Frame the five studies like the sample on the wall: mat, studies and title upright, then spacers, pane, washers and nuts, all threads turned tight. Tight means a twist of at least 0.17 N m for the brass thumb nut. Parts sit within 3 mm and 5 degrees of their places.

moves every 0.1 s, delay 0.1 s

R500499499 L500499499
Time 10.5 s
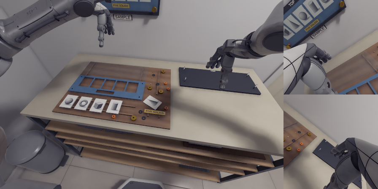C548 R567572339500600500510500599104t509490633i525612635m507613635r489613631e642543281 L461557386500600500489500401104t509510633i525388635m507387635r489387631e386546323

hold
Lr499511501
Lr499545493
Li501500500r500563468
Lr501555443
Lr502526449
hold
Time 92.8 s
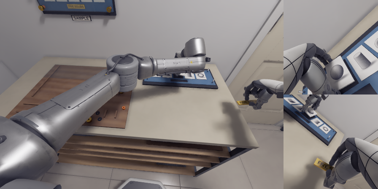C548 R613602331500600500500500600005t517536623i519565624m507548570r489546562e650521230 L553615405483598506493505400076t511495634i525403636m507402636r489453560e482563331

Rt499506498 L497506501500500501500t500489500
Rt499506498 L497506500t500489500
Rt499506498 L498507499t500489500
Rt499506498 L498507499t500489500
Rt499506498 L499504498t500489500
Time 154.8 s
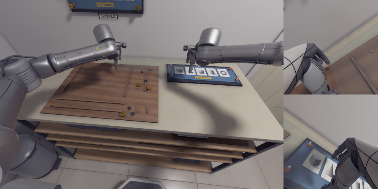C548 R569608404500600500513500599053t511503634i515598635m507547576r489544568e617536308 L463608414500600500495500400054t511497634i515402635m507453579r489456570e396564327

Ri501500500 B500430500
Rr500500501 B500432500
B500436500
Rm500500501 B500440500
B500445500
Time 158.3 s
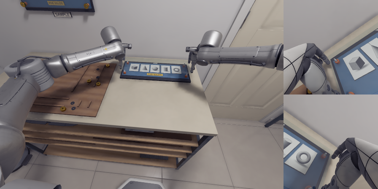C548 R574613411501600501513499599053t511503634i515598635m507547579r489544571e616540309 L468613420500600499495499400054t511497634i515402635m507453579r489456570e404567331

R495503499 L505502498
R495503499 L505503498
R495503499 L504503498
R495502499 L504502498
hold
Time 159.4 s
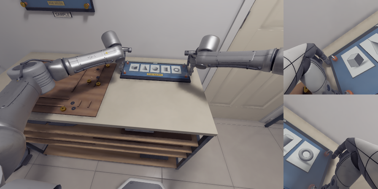C548 R574618411500600500513500599053t511503634i515598635m507547579r489544571e615543310 L468618420500600499495499400054t511497634i515402635m507453579r489456570e404570330

R500500498 L500500498
R504498498e498497501 L496498499
R506497498e499497500 L494497500e499497500
R507495498 L493495500
R506492498t500499500i501501500m500500501r500500501 L494491500t500501500i500499500m500500501r500500501
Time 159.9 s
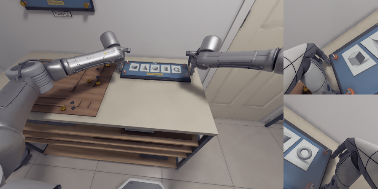C548 R576618410500600500513500599052t511504634i516598636m507547579r489544571e616542310 L466618420500600500495500400053t511497634i517402635m507453579r489456570e403570330

R504490498 L495490499
R502484499i500501500 L497484499m500500501
R500480499 L499481499
R500478499 L500479499
R500480499 L500480499
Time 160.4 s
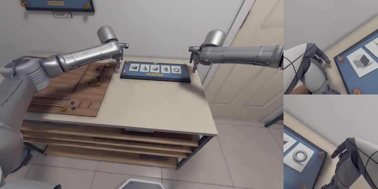C548 R577611410500600501513499599054t511503634i516599636m507547580r489544572e617539308 L464611421500600500495500400054t511497634i516401635m507453580r489456571e401566330

R500487499 L500486499
hold
hold
hold
hold
B500501500
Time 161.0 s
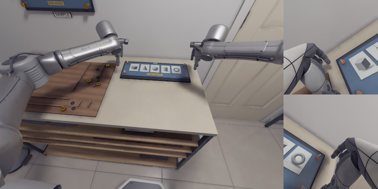C548 R577607410500600500513500599054t511503634i516600636m507547580r489544572e618536308 L464607421500600499495500400054t511497634i516401635m507453580r489456571e401564330

B499506500
B496517499
B493530498
B491541498
B489550498
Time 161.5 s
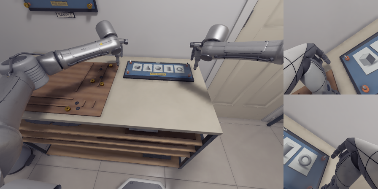C548 R577607410499600500513500599054t511503634i516600636m507547580r489544572e618536308 L464607420500600500495500400054t511497634i516401635m507453580r489456571e402564330

B488557497
B487562497
B486564497
B486564497
B487560497
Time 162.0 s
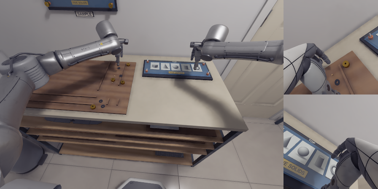C548 R577607410500600500513500599054t511503634i516600636m507547580r489544572e621536308 L464607421500600499495499400054t511497634i516401635m507453580r489456571e404564330

R500499499 B489554497
B490546498
B492537499
B495525499
B498512499
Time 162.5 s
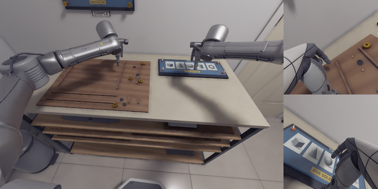C548 R578607410500600500513500599054t511503634i516600636m507547580r489544572e620536308 L465607421501600499495500400054t511497634i516401635m507453580r489456571e404564330

hold
hold
hold
hold
hold
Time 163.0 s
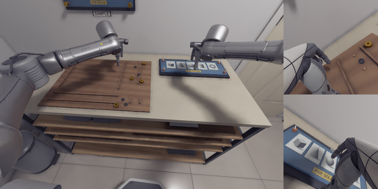C548 R577607410500600500513500599054t511503634i516600636m507547580r489544572e617536308 L464607421500600500495500400054t511497634i516401635m507453580r489456571e401564330

hold
hold
R493499498500498500500t500501500 L495498494500501500500
R483499497500495500500t501505500i500496500 L487497487
R467498496500491500500t502508496i500493498 L475496477500503500500
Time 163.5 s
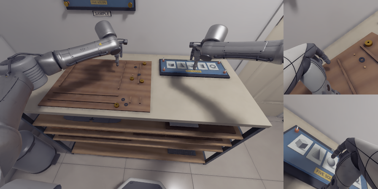C548 R575607410500600500511500599053t511504634i516599636m507547580r489544572e617536308 L463607419500600500494500400054t511497634i516401635m507453580r489456571e400564330

R455498495500488500500t502510492i500490494 L467495469500504500500
R449499494500485500500t503510490i500490491e482502513 L461494464500504500500
R448500494500484500500t502510492i500490490e479499514 L460494463500505500500
R448499494500485500500t502510496i501491494 L461494463500505500500
R447499494500485500500t501508498i501490497 L461494463499505500500
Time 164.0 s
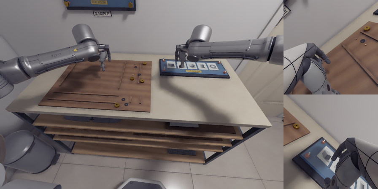C548 R551607408500600500486500599029t514520623i516583625m507547580r489544572e611536313 L445604403500600501487501401054t511497634i516401635m507453580r489456571e380562316

R447499494500485500500i501497499 L461494464499505500500e465481464
R448499494500485501500i500496500 L464495466499504500500
R448499494500484501500t500502500i500497500e471501514 L473495473499503500500
R448500494500484500500t498494502r500500499e468501514 L483496482499502500500
R449500495501485500500t499500499i501493498m500500497r500500497e466502514 L492498492
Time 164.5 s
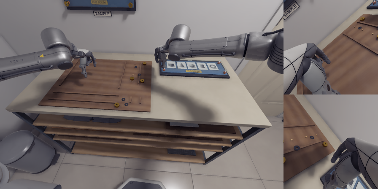C548 R523607405500600500459500591019t516526622i517575624m507547580r489544572e598537321 L428602386500600501480501402054t511497634i516401635m507453580r489456571e362553297

R449501495500485501500t500503500i500499500m500500501r500499500
R452506495500486501500t500505499i500498500m500500501r500500501 L501499499500500500500
R457512494500488500500t500501500i499502501
R473516495501492500500t500501500i500501500
R489515497
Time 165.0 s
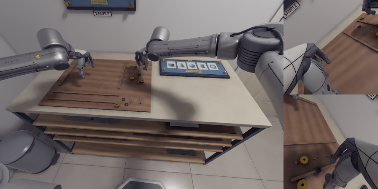C548 R497611403501600499437501578017t516527622i517573624m507547580r489543571e581539326 L427602385500600500480500402054t511497634i516401635m507453580r489456571e360551294

R499509499500499501500
hold
hold
hold
hold
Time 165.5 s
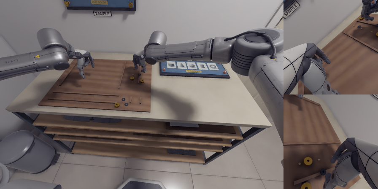C548 R496614403500600500436500577017t516527622i518574623m507547580r489544571e578543327 L427602385500600500480500402054t511497634i516401635m507453580r489456571e360551294

hold
R502500498
hold
R502499499
hold
hold
